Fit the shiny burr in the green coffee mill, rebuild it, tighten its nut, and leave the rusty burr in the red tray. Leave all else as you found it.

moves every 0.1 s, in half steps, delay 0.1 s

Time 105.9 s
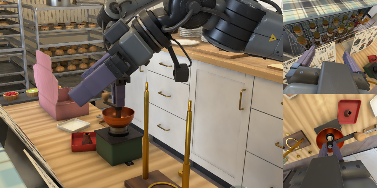C518 R486593515500600500454500589021e534499566 L479540385424564502502500600094e607532394

R500500500500390500500
R500500500500390500500
R500500500500390500500
R500500500500390500500
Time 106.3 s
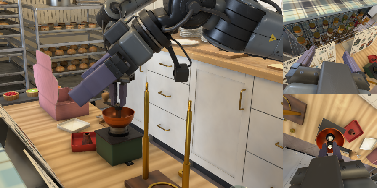C518 R486593515500600500403500525021e531496567 L479540385424564502502500600094e607532394

R500500500500390500500
R500500500500390500500
R500498500500390500500
R500498500500390500500
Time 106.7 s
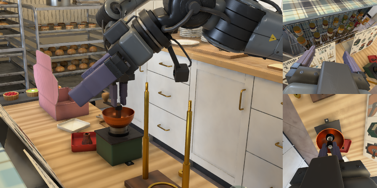C518 R486593515500600500416501445021e528493567 L479540385424564502502500600094e607532394

R500500500500390500500
R500500500500390500500
R500500500500390500500
R500500500498390500500
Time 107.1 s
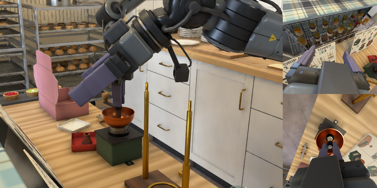C518 R486593515500600501485501401021e526491568 L479540385424564502502500600094e607532394

R500500500498390500500
R500500500500392500500
R500498500500392500500
R500498500500398500500
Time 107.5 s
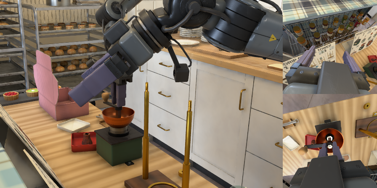C518 R486593515500600500563500422021e524488568 L479540385424564502502500600094e607532394

R500500500500436500500
R500500500500478500500
hold
R500500500500500500479
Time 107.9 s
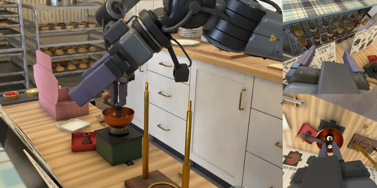C518 R486592515500600500588500452021e523487568 L479540385424564502502500600094e607532394

hold
hold
hold
hold
hold
